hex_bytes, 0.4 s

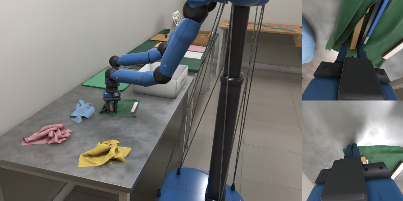R -230 783 1974, -13 99 4, 99 13 3, 6. L -198 797 1741, 0 100 0, 98 0 21, 33. Base. Camera 1612, 2 38 92, 100 -4 0

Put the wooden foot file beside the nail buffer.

8107F4802800800800FF57FC806809800800800AFD800800800
